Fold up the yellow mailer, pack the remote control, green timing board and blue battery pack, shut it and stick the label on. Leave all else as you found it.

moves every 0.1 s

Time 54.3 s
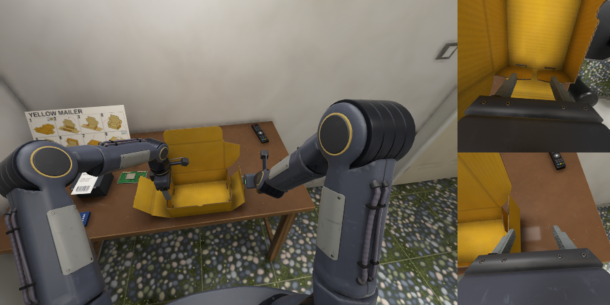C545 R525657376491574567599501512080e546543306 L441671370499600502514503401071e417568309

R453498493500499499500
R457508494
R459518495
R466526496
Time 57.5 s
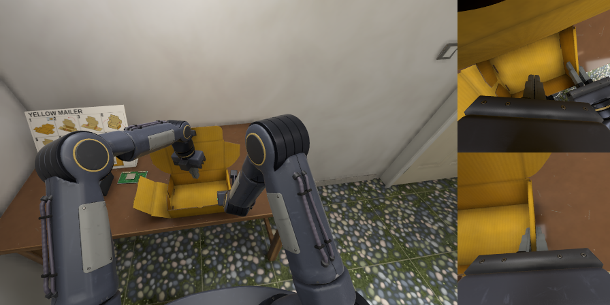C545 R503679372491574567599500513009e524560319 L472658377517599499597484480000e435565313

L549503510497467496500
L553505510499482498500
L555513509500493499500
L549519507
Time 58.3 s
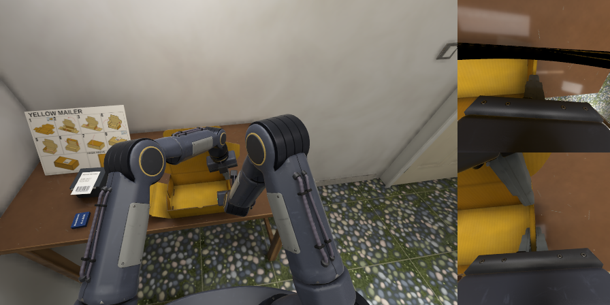C545 R503679372491574567599500513009e524560319 L501668383520598502597480512000e455575320

L500508499
L500506499
L500506499
hold
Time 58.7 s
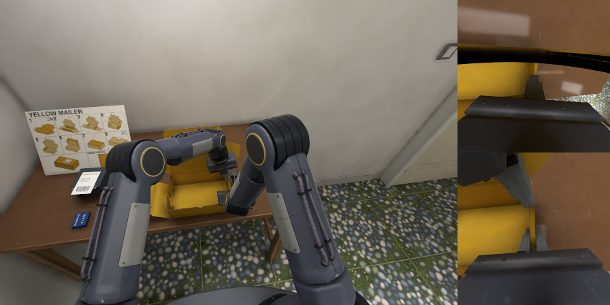C545 R503679372491574567599500513009e524560319 L501669383521598503597479512000e455576321

hold
R500500500499500500508 L500509499
L499512499
L499515499
L499517499
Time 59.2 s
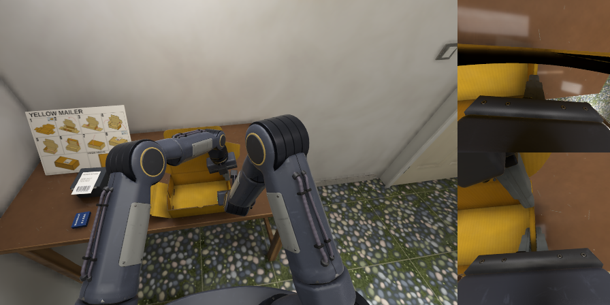C545 R503679373491574567599500513010e524560320 L501670384521598503597479512000e455576322

R500500500500500500508
L500517499
hold
hold
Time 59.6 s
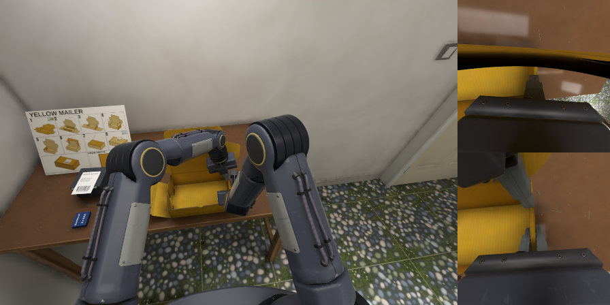C545 R503679373491574567599500513010e524560320 L501670384521598503597478512000e455576322

hold
hold
hold
hold
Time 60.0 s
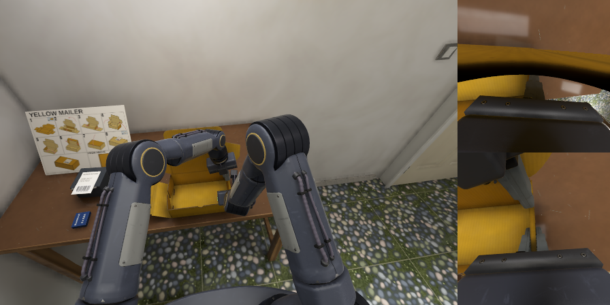C545 R503679373491574566599500513010e524560320 L501670384521598503597479512000e455576322

hold
L500517499
hold
L500518499
hold
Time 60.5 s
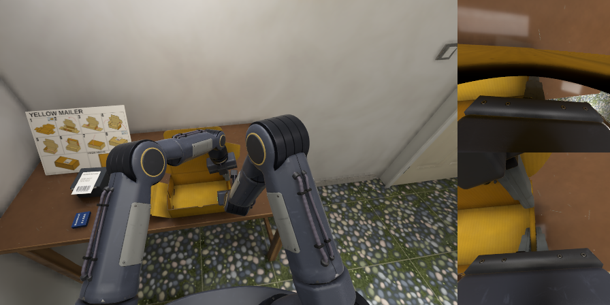C545 R503679373491574566599500513010e524560320 L501670384521598503597478512000e455576322

hold
hold
hold
hold
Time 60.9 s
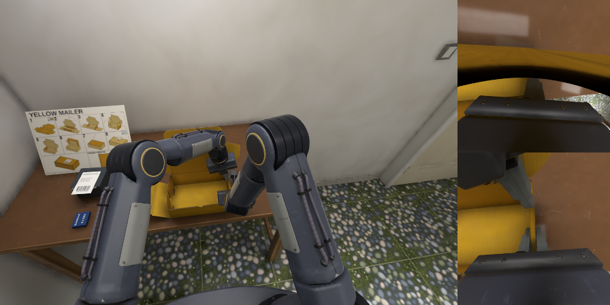C545 R503679373491574566599500513010e524560320 L501670384521598503597478512000e455577322

hold
hold
hold
hold
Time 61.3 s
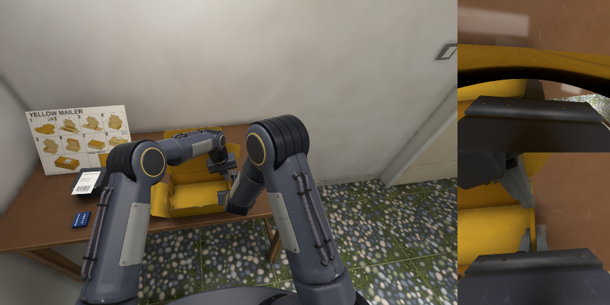C545 R503679373491574566599500513010e524560320 L501670384521598503597478512000e455577322

hold
hold
hold
hold
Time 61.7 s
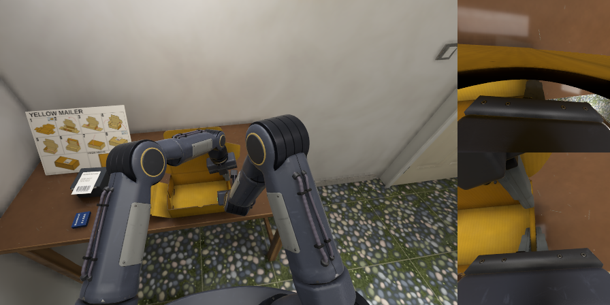C545 R503679373491574566599500513010e524560320 L501670384521598503597478512000e455577322

hold
hold
hold
hold
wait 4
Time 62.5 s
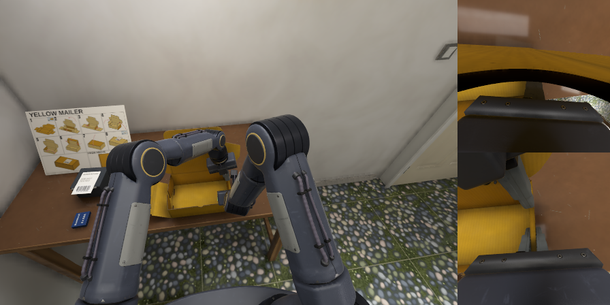C545 R503679373491574567599500513010e524560320 L501670384521598503597478512000e455577322

hold
hold
hold
hold
R500501500 L500519499
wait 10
L500497498
L500478498
L501475498
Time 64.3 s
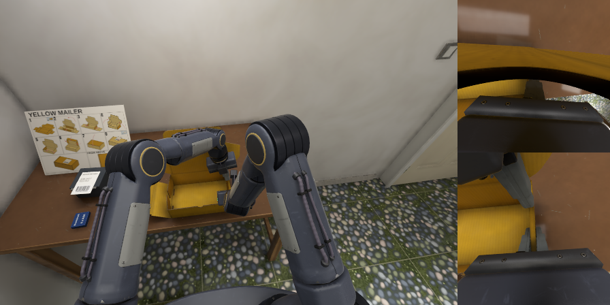C545 R503679372491574566599500513010e524560319 L501667383521598502597479512000e454575320

L500484498
hold
hold
hold
hold
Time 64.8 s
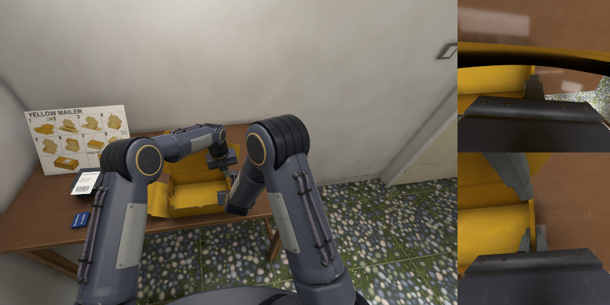C545 R503679372491574566599500513010e524560319 L501663383520598503597480512000e454572319

hold
L499500499
hold
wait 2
L478487490
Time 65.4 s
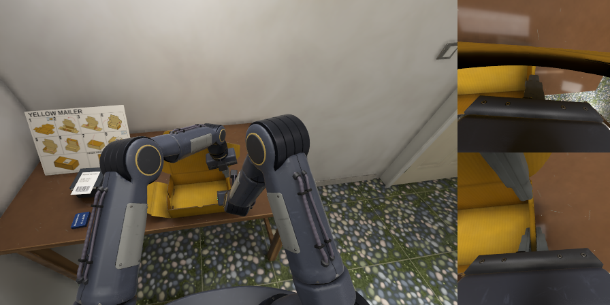C545 R503679372491574566599500513010e524560319 L501663383520598503597479512000e454572319

L456475481501500499500
L440470477506499495500
R500501499 L439476477511498491540e436465462
L440483479515497491540
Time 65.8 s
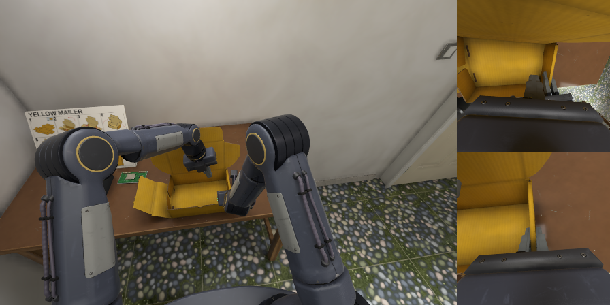C545 R503679372491574566599500513010e524560319 L480654375526596511596473511000e435558308

L438487481518496493540
L439492482518495496540
L438495483518494499540
L437500484518493503540
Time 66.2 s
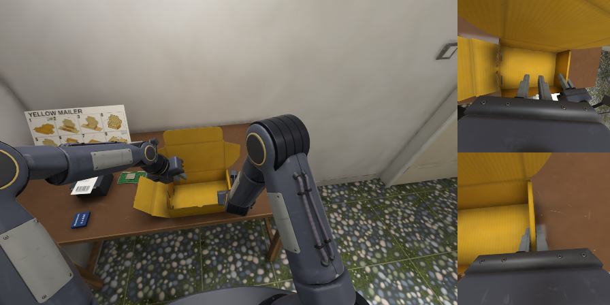C545 R503679372491574566599500513010e524560319 L455650368531588537593463509024e415550289

L438505486517493506540
L438508488516494510540
L437509488515494513500
L436507489514494517500
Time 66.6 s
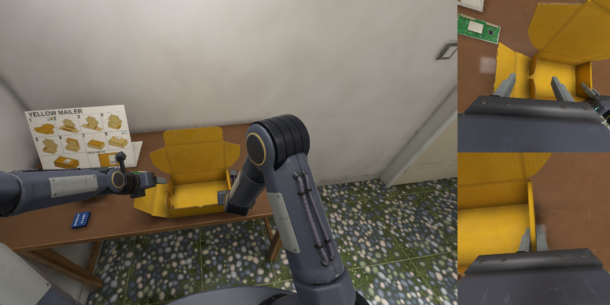C545 R503679373491574566599500513010e524560319 L429653363516580558596473510079e408547278

L436504490512495518500
L435502491507498519500
L436507491502499517500
L455523494499499511500
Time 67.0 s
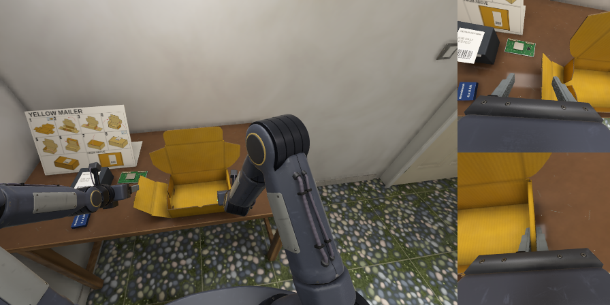C545 R503679373491574567599500513010e524560319 L403655359495574567599496512079e408546276

L475539496
L492534499500500501500
L496519499
L500505499
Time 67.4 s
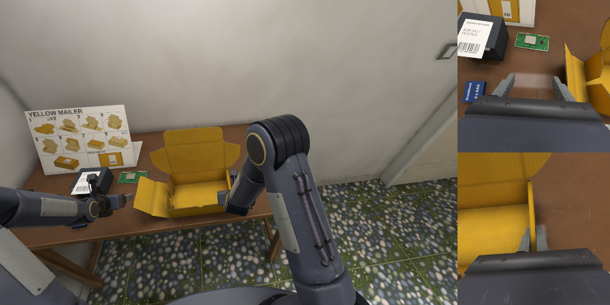C545 R503679372491574567599500513010e524560319 L396667358492574567599500512079e404554283

L501501499
hold
hold
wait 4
L502499500
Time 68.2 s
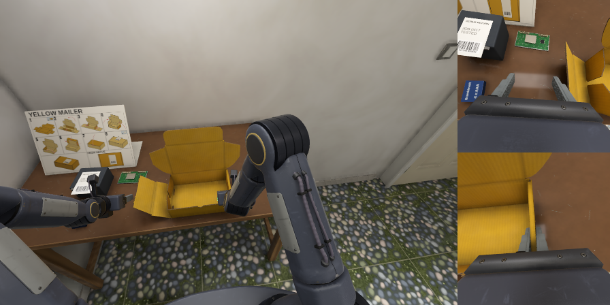C545 R503679372491574566599500513010e524560319 L396668359492574567599500512079e404554284

hold
hold
hold
R501501499500500500490 L507498499
L514495499
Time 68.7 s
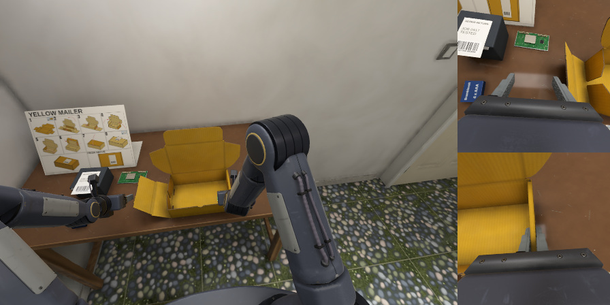C545 R503679372491574566599500513010e524560319 L397668359492574567599500512079e404554285

L523486501
L530479502
L536479504
L540482504
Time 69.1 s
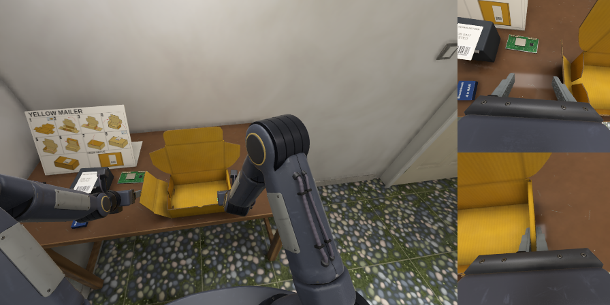C545 R503679372491574566599500513009e524560319 L408661360492574567599500512079e414548285

L545486505
L549488506
L548492506
L546497506
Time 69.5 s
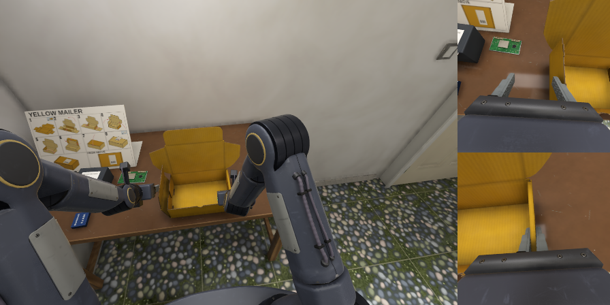C545 R503679372491574566599500513009e524560319 L426656362492574567599500512079e431543288

L543506505
L542516505
L535526504
L529531503
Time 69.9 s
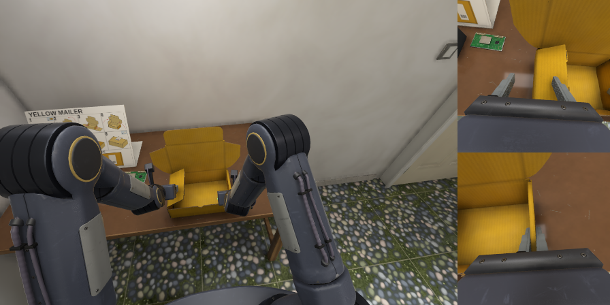C545 R503679372491574566599500513009e524560319 L442662364491574567599501513078e447546296

L518534501
L507533500500501499460
L498528498500500499460
L492521498500500500460
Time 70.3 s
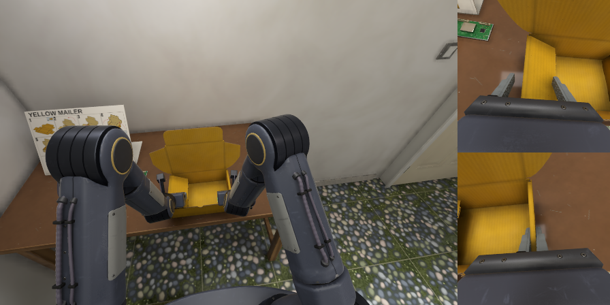C545 R503679372491574567599500513009e524560319 L446674365492574567599500512079e449556307

L491512498
L492507498
L494503498499500500460
L496500499500500500460
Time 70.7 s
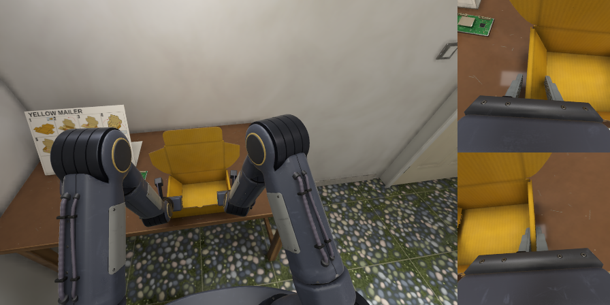C545 R503679372491574567599500513009e524560319 L444679364492574566599500512039e446559310

L497498499500499500460
hold
hold
L499499500500500501500
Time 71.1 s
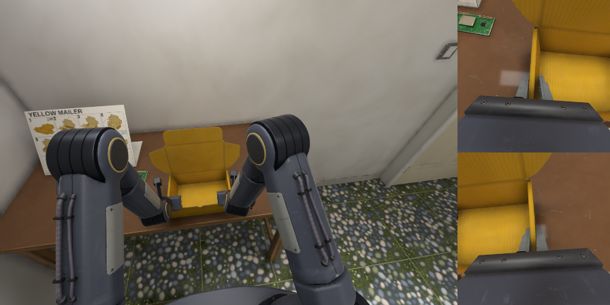C545 R503679372491574567599501513009e524560319 L443679364493574566599498513017e445558309

hold
hold
hold
R500501500500500500521
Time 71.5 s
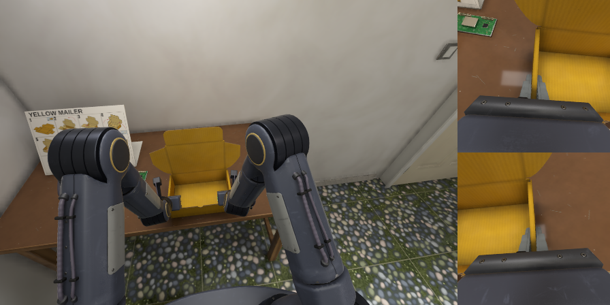C545 R503679372491574567599500513009e524560319 L442679364491574566599500513008e446558309

hold
hold
hold
L503500499
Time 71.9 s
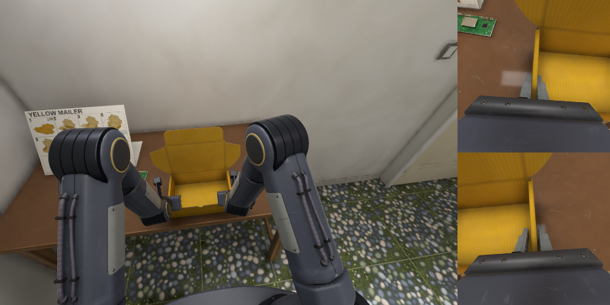C545 R503679372491574566599500513021e524560319 L443679364491574566599500513008e446558309

hold
R500495499
R500477498498500500500
R498457499495499503470
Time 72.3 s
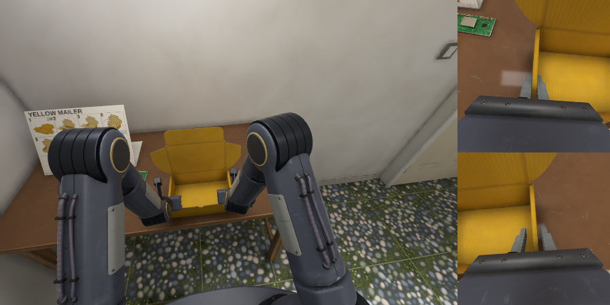C545 R503674372491575565599500513030e524558317 L443679364492574566599500513008e446558309

R488450502485497516500
R477457504476496528500
R464471509471493531500
R452484510472490527500
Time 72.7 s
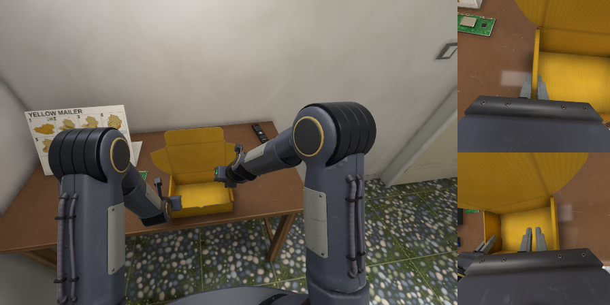C545 R492659375459583537591538514000e541547311 L443679364492574566599500513008e445558309

R445493510474489518500
R443496508476489509500
R442499504478489498500
R444502500481491487500
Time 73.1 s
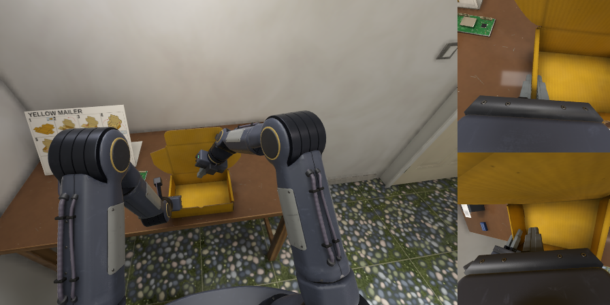C545 R469658378450587502586549511000e530558320 L443679364492574566599500512008e446558309

R443503497489494476500
R445505496499498471500
R445510494503500480500
R452518494
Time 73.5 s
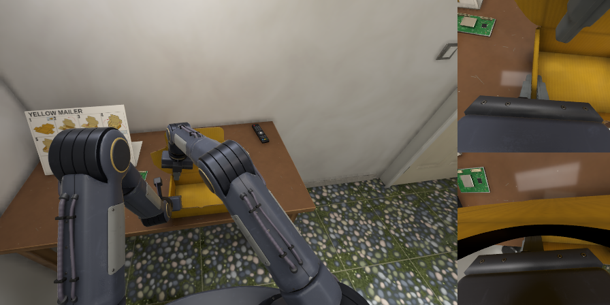C545 R447661376480598497597521512000e501574316 L443679364492574567599500512008e446558309

R471521497501500499500
R489517499
R500512500
R502510500
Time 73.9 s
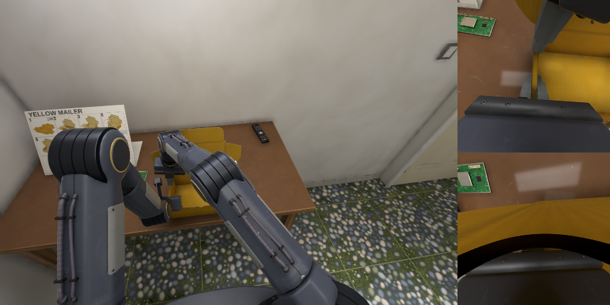C545 R442668376480598497597520513000e496583317 L443679364492574567599500512008e446558309

R501507500
R501506500
hold
hold
R501510500 L501500500500500500508
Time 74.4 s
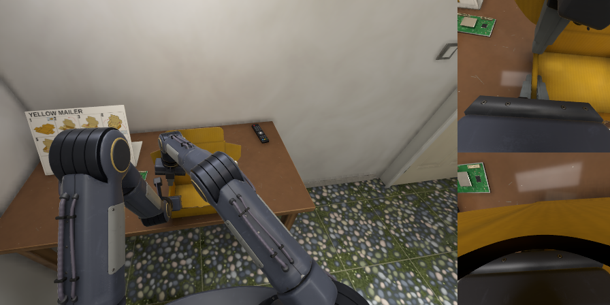C545 R442669376479598497597521513000e496584318 L443679365492574567599500512008e446559310

R501513500
R501515500e495510500
R501517500 L501500500499500500508
hold
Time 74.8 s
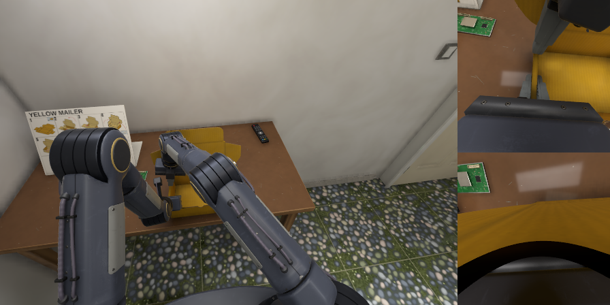C545 R442669377479598497597521513000e495584318 L443679365492574567599500513009e445559310

hold
hold
hold
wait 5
R500497499 L501500500500500500521
